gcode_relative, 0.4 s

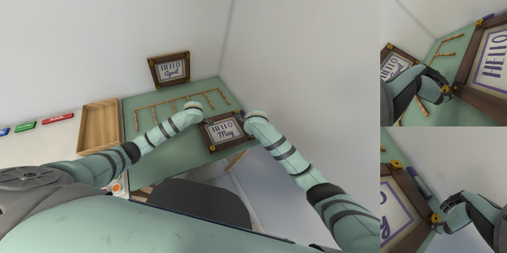R 468 -219 66, 0 0 -100, 66 -75 1, 36, tips 13 15 105, 18 63 105, 4 64 105. L 501 64 56, 0 0 -100, -100 -3 0, 17, tips 13 -25 104, 17 -53 104, 3 -55 105. Base. Head 12 53. Camera 100 15 615, 52 12 -84, 21 -98 -2

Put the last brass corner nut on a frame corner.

T1 G91 G1 X0.1 Y-0.3 Z-0.2 A0.0 B0.0 C0.0 S35.5
T2 G91 G1 X2.6 Y-14.3 Z-4.4 A0.0 B0.0 C0.0 S2.2
T2 M100 (thumb) -1.0 0.1 -0.2
